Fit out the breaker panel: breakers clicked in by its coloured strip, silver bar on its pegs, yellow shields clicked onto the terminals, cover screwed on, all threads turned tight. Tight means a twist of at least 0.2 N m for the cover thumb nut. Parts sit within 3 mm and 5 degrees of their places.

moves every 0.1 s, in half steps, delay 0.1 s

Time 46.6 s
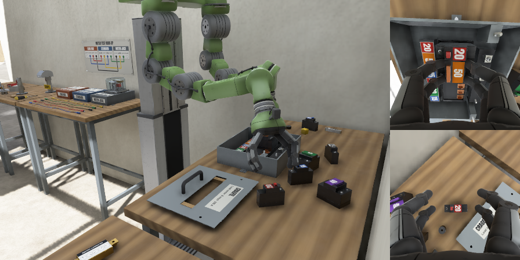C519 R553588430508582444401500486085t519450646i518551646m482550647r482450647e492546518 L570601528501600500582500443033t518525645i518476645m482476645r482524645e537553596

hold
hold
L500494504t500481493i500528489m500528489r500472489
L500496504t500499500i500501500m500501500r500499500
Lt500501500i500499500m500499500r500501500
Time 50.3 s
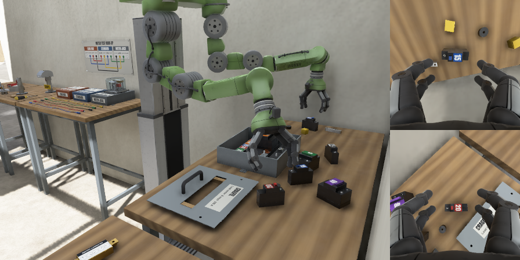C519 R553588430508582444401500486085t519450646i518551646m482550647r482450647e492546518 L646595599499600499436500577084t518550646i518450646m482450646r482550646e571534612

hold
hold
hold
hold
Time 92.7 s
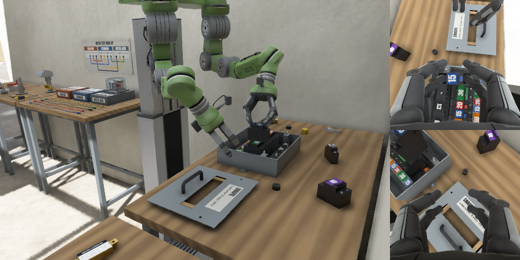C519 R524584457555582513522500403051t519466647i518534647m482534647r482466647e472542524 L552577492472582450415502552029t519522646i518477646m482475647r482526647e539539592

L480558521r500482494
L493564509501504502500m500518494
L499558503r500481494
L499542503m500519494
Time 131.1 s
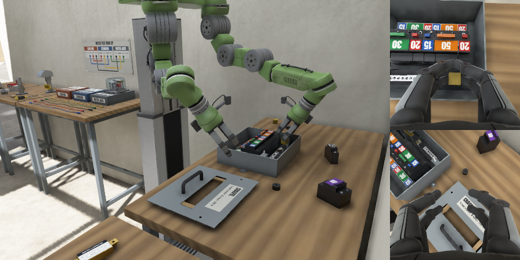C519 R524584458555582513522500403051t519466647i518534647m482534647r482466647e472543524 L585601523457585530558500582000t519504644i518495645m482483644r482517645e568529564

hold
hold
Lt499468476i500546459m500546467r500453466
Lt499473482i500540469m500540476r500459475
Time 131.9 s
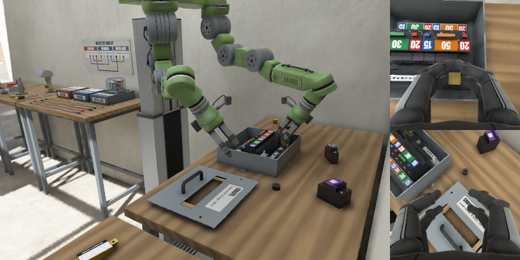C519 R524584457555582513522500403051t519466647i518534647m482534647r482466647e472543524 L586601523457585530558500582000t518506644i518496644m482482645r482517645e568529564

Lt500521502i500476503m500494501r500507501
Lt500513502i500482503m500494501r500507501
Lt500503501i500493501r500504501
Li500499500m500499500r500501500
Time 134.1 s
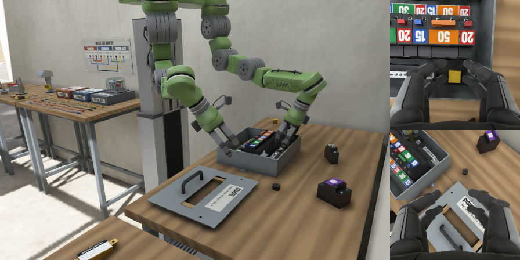C519 R524584458555582513522500403051t519466647i518534647m482534647r482466647e472543524 L587606522470593521558500582032t518524647i518476647m482476647r482524647e561539571

Lt500495500i500506500m500505500r500495500
hold
Lt500495500i500506500m500505500r500495500
Lt500495500i500504500m500505500r500495500
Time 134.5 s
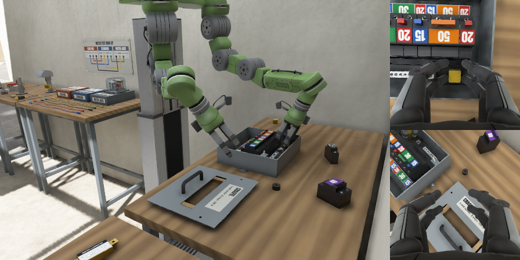C519 R525584457555582513522500403051t519466647i518534647m482534647r482466647e472543524 L587606522470593521558500582022t518519647i518481647m482480647r482520647e561539571

Lt500495498i500509497m500509497r500491497
Lt500486494i500522490m500523490r500477490
Lt500480490i500530483m500533483r500468483
Lt500486493i500521488m500530485r500471485
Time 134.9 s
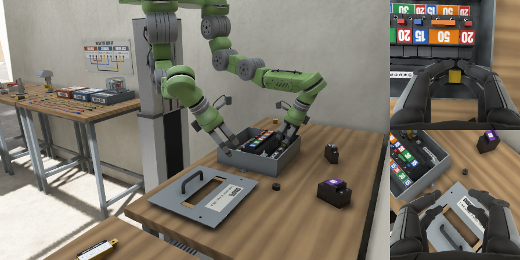C519 R524584457555582513522500403051t519466647i518534647m482534647r482466647e472543524 L587606522470593521558500582000t518509643i518496642m482482646r482517646e561539571

Lt500494497i500508495m500523489r500477489
Lt500502500i500498501m500514495r500487495
L499496503t500509503i500488505m500503499r500497499
Lt500509503r500497499
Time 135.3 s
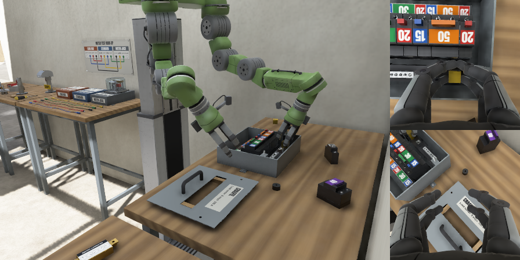C519 R525584457555582513522500403051t519466647i518534647m482534647r482466647e472543524 L587606522470593521558500582000t518510643i518496641m482482646r482518646e561539571

L499494503t500502501i500497501m500509497r500491497
Lt500490495i500514493m500522491r500479491
Lt500479490i500528484m500534482r500466482
Lt500479488i500528481m500538477r500462477
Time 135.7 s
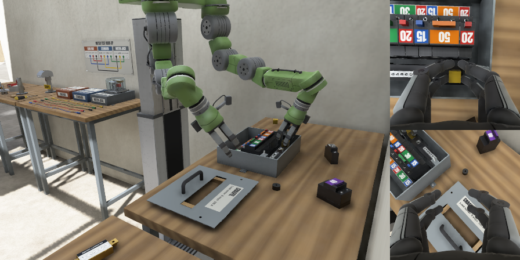C519 R525584457555582513522500403051t519466647i518534647m482534647r482466647e472543524 L587605522470593521558500582000t518509642i518496641m482482646r482518646e561539571

Lt500488494i500517490m500533482r500467482
Lt500495497i500507496m500524489r500475489
Lt500501500i500499500m500517494r500483494
Lt500503500i500497501m500514495r500486495
L499500503t500508502i500489504m500506498r500494498
L499496503t500512504i500483506m500499500r500501500
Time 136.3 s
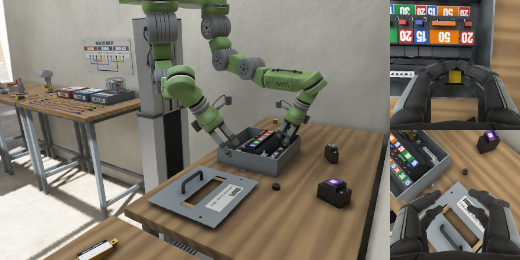C519 R525584457555582513522500403051t519466647i518534647m482534647r482466647e472543524 L587605522470593521558500582000t518511642i518495641m482482646r482518646e561539571

L499488503t500511504i500483506m500497501r500503501
L498482504504500507500i500489503
L496480505510500513500t500502501i500496501m500498501r500502501
L496482505513500518500m500499500r500501500
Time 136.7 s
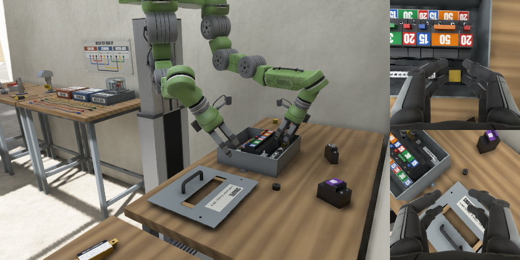C519 R524584458555582513522500403051t519466647i518534647m482534647r482466647e472543524 L586603522467591523558500582028t518522646i518478647m482479647r482521647e562537570

L497488507514500520500
L499492505508500514500t500499500
hold
L498498504500500500500t500499500i500501500
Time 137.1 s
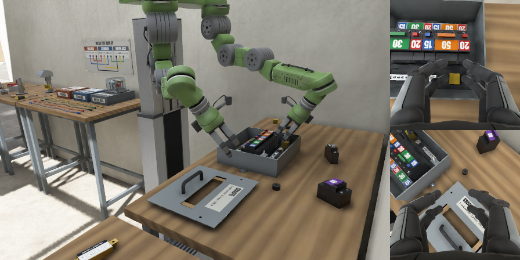C519 R525584457555582513522500403051t519466647i518534647m482534647r482466647e472543524 L586601522456585531558500582028t518522647i518478647m482479647r482521647e568528564

hold
hold
Lt500499500i500502500m500502500r500498500
Lt500495500i500506500m500506500r500495500
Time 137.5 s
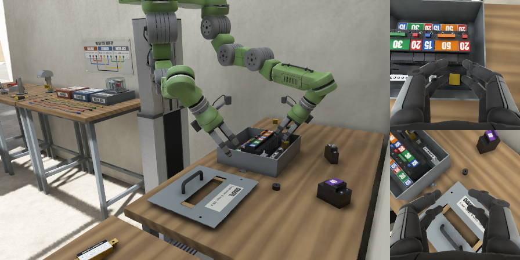C519 R524584458555582513522500403051t519466647i518534647m482534647r482466647e472543524 L586601523457585531558500582027t518521647i518479647m482479647r482521647e568528564

Lr500495500
Lt500495500i500506500m500506500r500495500
Lt500495500i500506500m500506500r500494500
Lt500495500i500506500m500506500r500495500
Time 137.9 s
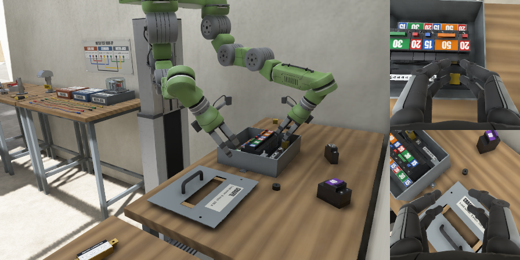C519 R525584457555582513522500403051t519466647i518534647m482534647r482466647e472543524 L586601522457585531558500582015t518516647i518485647m482485647r482516647e568528564

Lt500495500i500506500m500506500r500494500
Lt500495500i500506500m500506500r500494500
Lt500495500i500506500m500506500r500494500
Lt500495500m500505500r500494500
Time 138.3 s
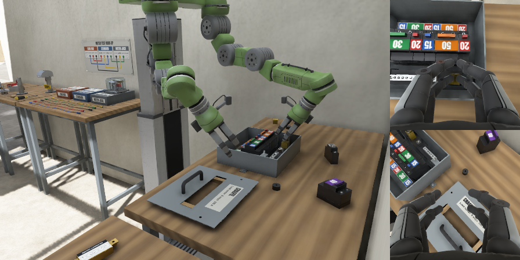C519 R524584457555582513522500403051t519466647i518534647m482534647r482466647e472543524 L586601522457585531558500582002t518509647i518492647m482492647r482509647e568528564

Lt500498499i500504498m500504498r500496498
L498500504t500486493i500522488m500522488r500479489
Lt500484491i500525486m500525486r500476486
L499504505t500491496i500514494m500514494r500487494
L497508507t500497499i500505498m500505498r500495498
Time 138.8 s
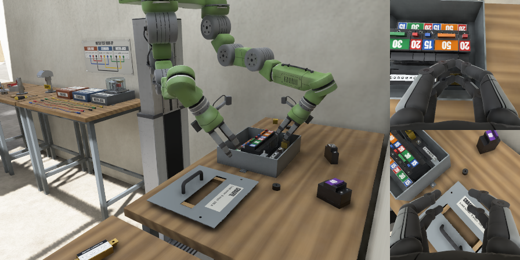C519 R524584457555582513522500403051t519466647i518534647m482534647r482466647e472543524 L586601522457585531558500582000t518506646i518496646m482495646r482506646e568528564

L496516505t500498499
L494524506i500505498m500504498r500496498
Re501498497 L495532508e498528501
L495538508i500505498m500503499
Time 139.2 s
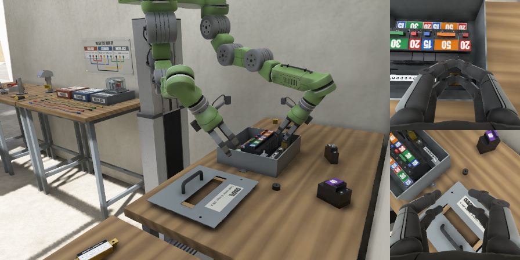C519 R524583458555582512522500403051t519466647i518534647m482534647r482466647e472542524 L585602523458586530558500582000t518507647i518495647m482496646r482507646e568530564

L495542508r500496499
L495544508
L496546509t500497498m500502500
Li500504498
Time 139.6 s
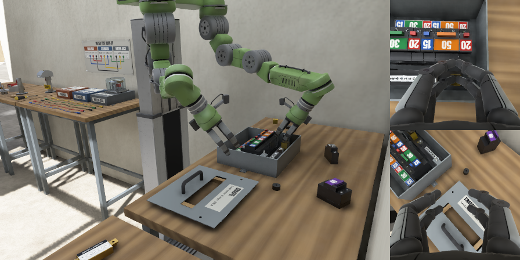C519 R523583459556582512522499403051t519466647i518534647m482534647r482466647e472542524 L585602522459587529558500582000t518507647i518495647m482496644r482509644e568532564

L495544512r500495501
Lt500497499
L498532508
L503518505
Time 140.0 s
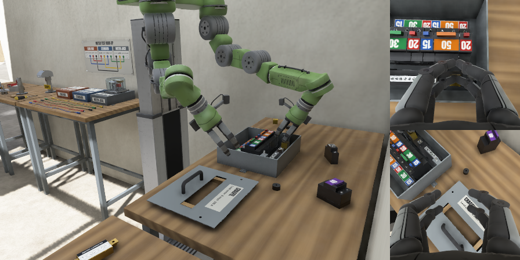C519 R523583458556582512522499403051t519466647i518534647m482534647r482466647e472542524 L585603523460587529558500582000t518508646i518495647m482496643r482509643e567532564

L504504502m500502501
L504494502
L502492503m500502500
Lt500498498
